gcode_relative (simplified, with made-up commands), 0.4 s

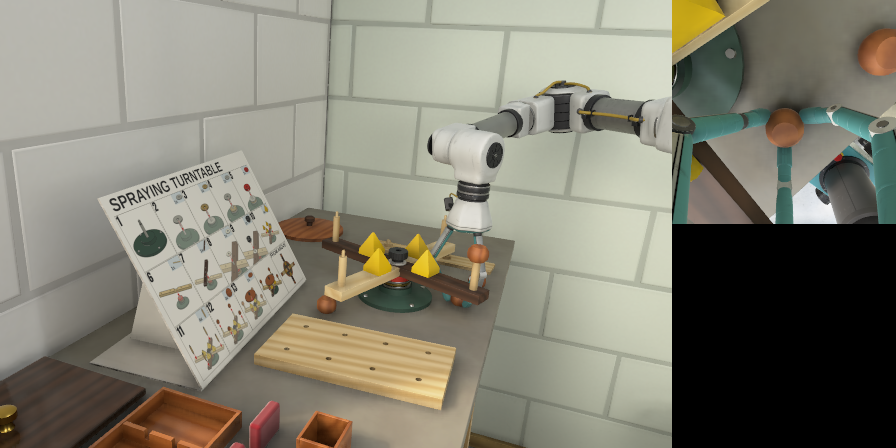R 444 -162 815, 0 0 -100, -99 -17 0, 31, tips 0 -21 199, 19 12 199, -19 12 199. Base. Camera 324 855 1270, 34 -89 -30, -93 -37 5

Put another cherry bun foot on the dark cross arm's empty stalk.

G91 G1 X0.1 Y-0.2 Z39.3 A0.0 B0.0 C0.0 S16.0
